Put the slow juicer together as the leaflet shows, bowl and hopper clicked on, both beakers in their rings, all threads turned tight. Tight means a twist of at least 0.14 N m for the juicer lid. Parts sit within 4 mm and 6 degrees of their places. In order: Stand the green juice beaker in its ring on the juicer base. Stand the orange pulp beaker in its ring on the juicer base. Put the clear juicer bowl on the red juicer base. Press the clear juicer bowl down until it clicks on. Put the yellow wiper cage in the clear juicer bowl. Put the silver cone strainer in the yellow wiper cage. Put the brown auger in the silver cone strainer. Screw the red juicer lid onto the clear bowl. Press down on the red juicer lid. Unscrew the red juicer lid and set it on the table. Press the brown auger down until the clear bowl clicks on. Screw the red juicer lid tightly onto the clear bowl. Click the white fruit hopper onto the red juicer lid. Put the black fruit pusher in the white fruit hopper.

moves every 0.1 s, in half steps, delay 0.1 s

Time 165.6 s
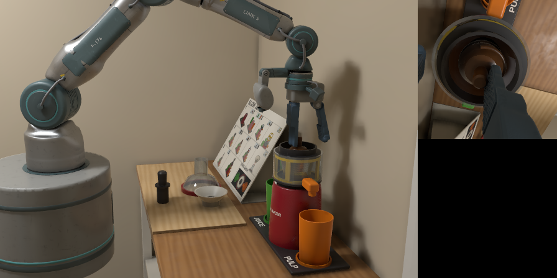C514 R555582561499600500402499480066e467483569

R494480501
R494462501
R491452504
R473470531
R451502562
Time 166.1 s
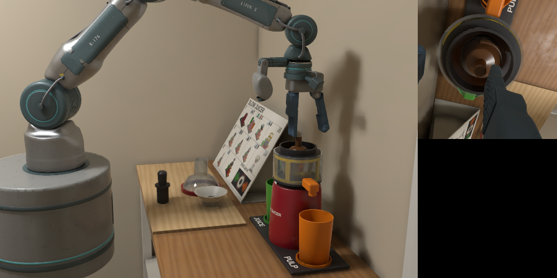C514 R554575562499600500402499480066e464481570

R437522583
R433528589
R431530588
R431532588
R431534588
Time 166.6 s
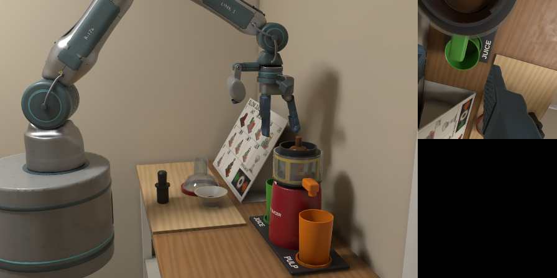C514 R538582583499600500402499480066e455473578

R433534589
R433536589502500498500
R431536588
R431536588
R432536588
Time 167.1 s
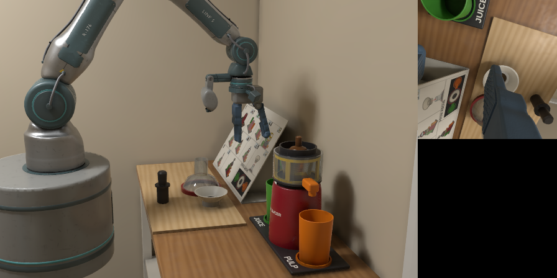C514 R521592607500600500402500480066e448469588

R434536589
R434536587500498500500
R434538587
R434538587
R433540586
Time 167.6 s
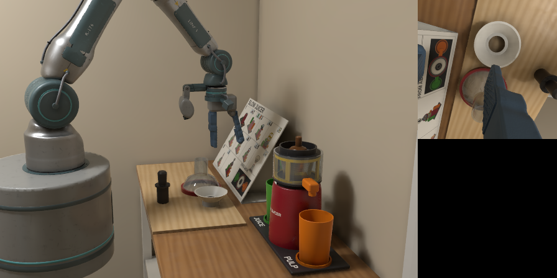C514 R504602630500600499402500480066e444469599

R434540584
R438540583
R443538576
R455532558
R470524537
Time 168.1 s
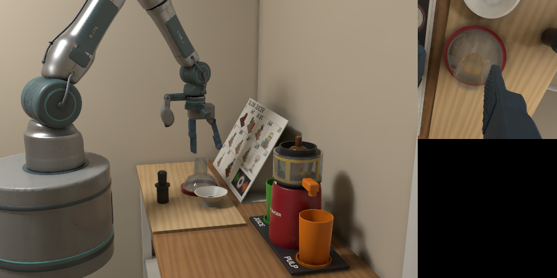C514 R488613651500600499402500480066e442473613

R484512517
hold
R500498498
hold
hold
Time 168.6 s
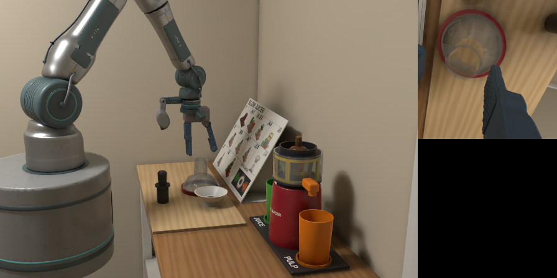C514 R485616655500600500402500480066e442475617

hold
hold
R499498496
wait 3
R500508498
R502520498
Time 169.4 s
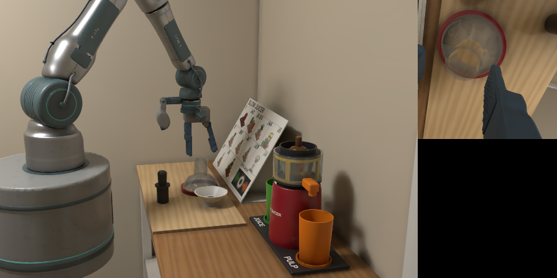C514 R485616655500600500402500480066e442475617

R502538498
R500550500
R502546500
R506532499
R504514499
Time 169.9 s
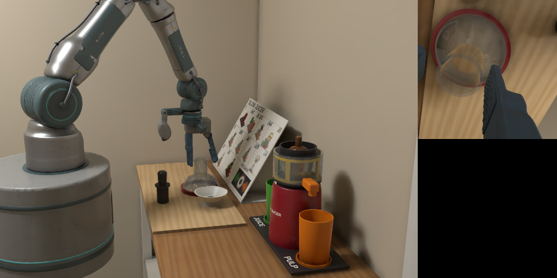C514 R486626655500600500402500480066e448481621

hold
hold
hold
R500498498500500500460
R500498498500500500460
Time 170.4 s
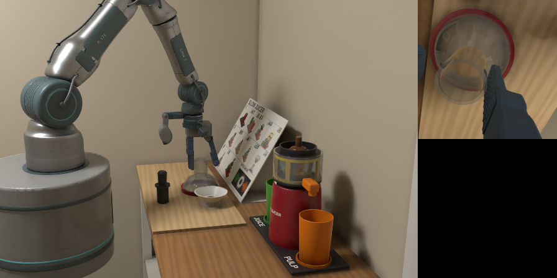C514 R487628655500600500402500480066e449482622

R498498498500500500460
R498498498500500500460
R498498498500500500460
R498496498502500498490
R498494498500500498490
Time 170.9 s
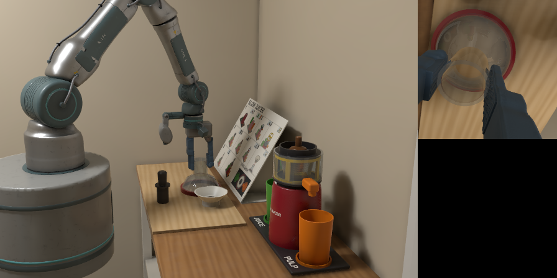C514 R487628655500600500402500480045e449482622

R498486498500500500490
R498472498
R501446496500496500500
R504422491500490500500
R511402480500486500500
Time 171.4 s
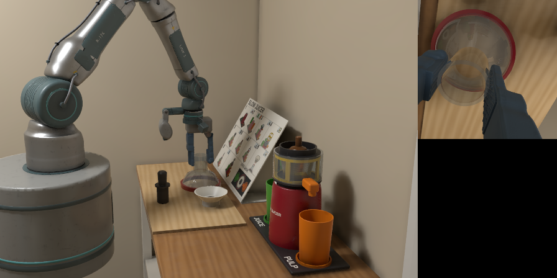C514 R487623655500600500402500479045e446479620

R518396469500484500500
R528396458500482500500
R534402450500480500500
R539408442500480500500
R542414437498478499500
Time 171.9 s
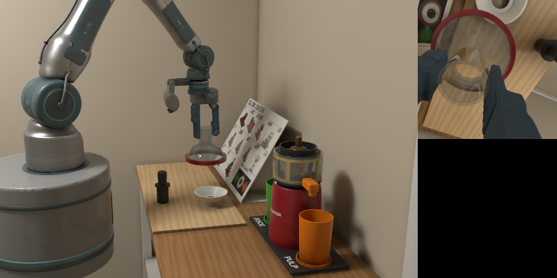C514 R493597647500600501407500464045e436467605

R545420430498476499500
R548424428498476499500
R551430423498476499500
R552434421498476499500
R553440420500474500500
